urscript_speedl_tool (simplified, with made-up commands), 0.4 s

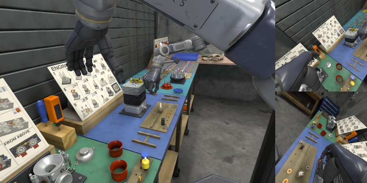R 76 325 775, 0 100 0, -56 0 -83, 5, tips 18 33 106, 19 60 108, 7 45 64, -10 42 58, -22 41 53. L -89 101 365, 12 98 13, 72 0 -69, 96, tips 15 23 117, 21 -117 118, 4 -117 119, -13 -117 115, -28 -115 94. Base. Camera 457, -1 37 93, 100 4 0

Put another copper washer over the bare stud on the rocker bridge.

right: speedl(in_tool([-0.184, -0.056, -0.143, 0.00, 0.00, 0.00]), a=5)
right: rq_move(255)
right: set_thumb([0.000, 0.000, 0.000])
right: set_index([0.000, 0.000, 0.000])
right: set_middle([0.000, 0.000, 0.000])
right: set_ring([0.000, 0.000, 0.000])
right: set_little([0.000, 0.000, 0.000])
left: speedl(in_tool([0.000, 0.000, 0.000, 0.00, 0.00, 0.00]), a=5)
left: rq_move(0)
left: set_thumb([0.000, 0.000, 0.000])
left: set_index([0.000, 0.000, 0.000])
left: set_middle([0.000, 0.000, 0.000])
left: set_ring([0.000, 0.000, 0.000])
left: set_little([0.000, 0.000, 0.000])
set_base([0.000, 0.000, 0.000])
